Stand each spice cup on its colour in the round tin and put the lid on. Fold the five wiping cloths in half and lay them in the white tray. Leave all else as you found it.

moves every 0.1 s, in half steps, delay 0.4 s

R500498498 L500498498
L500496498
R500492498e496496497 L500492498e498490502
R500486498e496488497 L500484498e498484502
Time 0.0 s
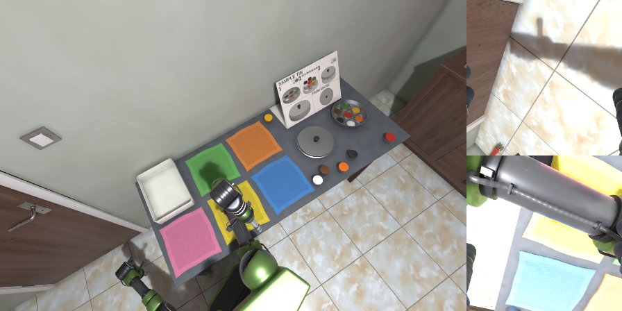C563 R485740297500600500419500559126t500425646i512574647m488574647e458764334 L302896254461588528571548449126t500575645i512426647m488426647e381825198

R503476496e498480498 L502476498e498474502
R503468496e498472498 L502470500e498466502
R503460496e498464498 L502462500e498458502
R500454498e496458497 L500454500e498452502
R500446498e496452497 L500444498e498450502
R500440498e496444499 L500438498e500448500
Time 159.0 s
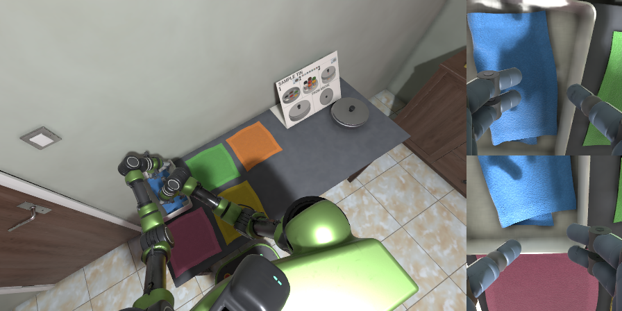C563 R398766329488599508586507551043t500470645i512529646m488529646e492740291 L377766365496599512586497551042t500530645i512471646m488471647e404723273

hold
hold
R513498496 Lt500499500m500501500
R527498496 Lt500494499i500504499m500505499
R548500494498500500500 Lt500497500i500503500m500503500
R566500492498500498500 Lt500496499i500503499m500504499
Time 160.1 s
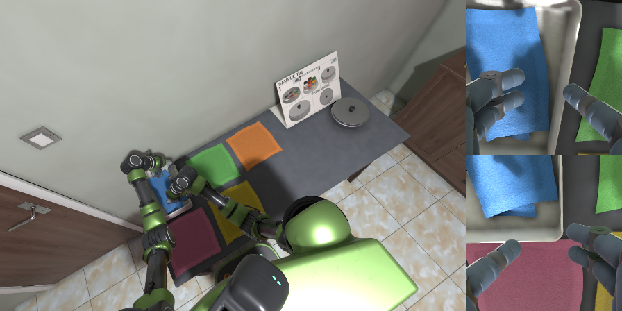C563 R407765329488599506586507550043t500470645i512529646m488529646e497743290 L379765366497599512586496551035t500526645i512474646m488474646e404723273

R619502481495500495500 L513504484498478498500m500497501
R618504474 L515506480498474498500
R615508468495498495500 L516506478498472498500
R612514459497498493500 L516506478498472498500
R609518455497500493500 L516506478498472498500
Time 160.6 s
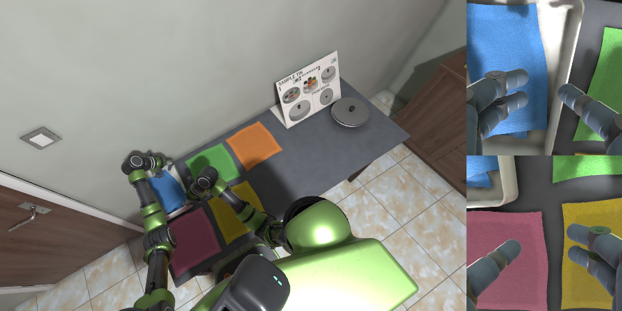C563 R433766326489599504586507550043t500470645i512529646m488529646e515749281 L380766365497599511583497556030t500524645i512476646m488477646e406725271

R604522448499500492500 L516508478496472497500
R599524441499500492500 L518508479496472497500
R595526438499500492500 L518508479496470497500
R591526438499500492500 L516506478498470498500
R580522444499500492500 L516506478498472498500
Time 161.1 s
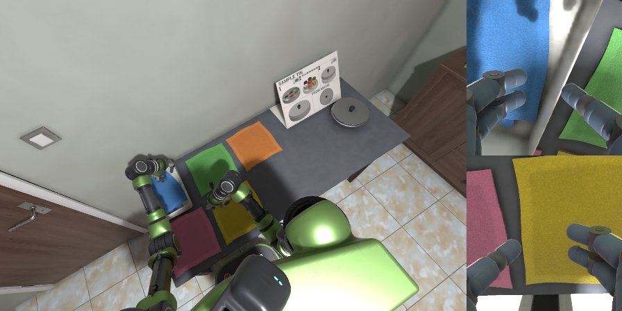C563 R457768318493600501586506550043t500470645i512529646m488529646e531751267 L383768361496600509569496572032t500525645i512476646m488476647e410731266

R566520454 L516506478498472498500
R548514465499500496500 L516508478498472498500
R534510475499500496500 L516508478498472498500
L516508478496472497500
R509502491 L515508480496470497500
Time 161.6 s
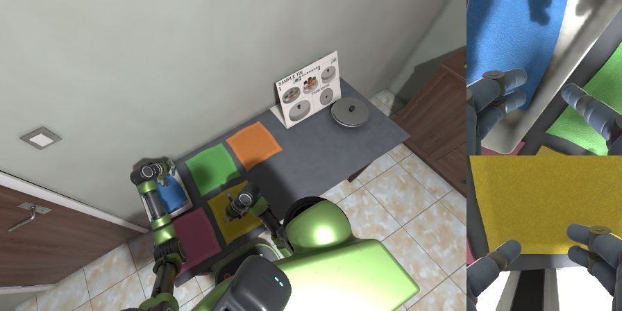C563 R475773307497600501586502550043t500470645i512529646m488529646e543749252 L387769356497600506554496584032t500525645i512476646m488476647e413735261

R503500496 L515508480496470497500
L516508478498470498500
L516506478498472498500
L516506478498472498500
L515508480496472497500
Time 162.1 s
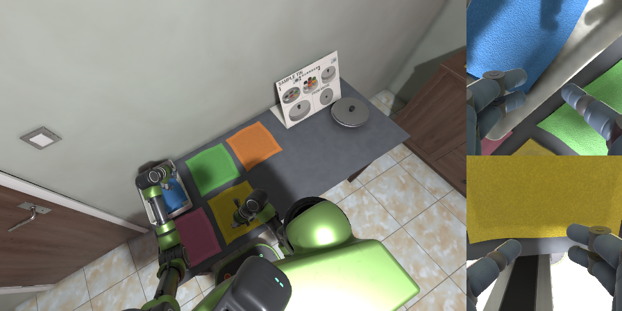C563 R483776302500600500586500550043t500470645i512529646m488529646e548746245 L390771352498600504535497594032t500525645i512476646m488476647e417739256

L513510482496472497500
L511512484498472500500
L510516485498474500500
L508524487500478500500
L506532491500480500500
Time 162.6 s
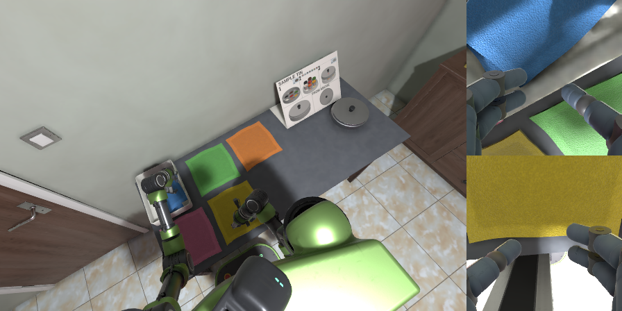C563 R483776302500600500586500550043t500470645i512529646m488529646e548746245 L393773348499600501511499599032t500525645i512476646m488476647e421742251

L503536492500484500500
L503530496500488500500
L502518498500492500500
hold
hold
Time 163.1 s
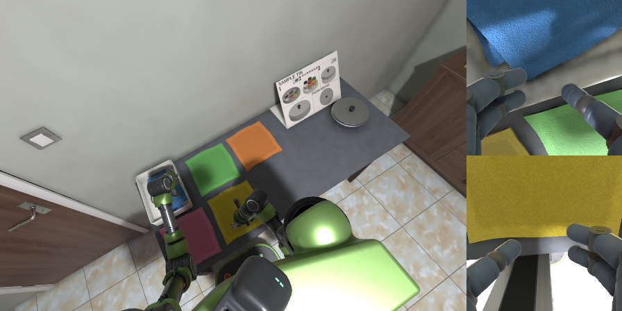C563 R483776302500600500586500550043t500470645i512529646m488529646e548746245 L395778345500600500493500600032t500525645i512476646m488476647e423744248

hold
hold
hold
L498500498
hold
hold
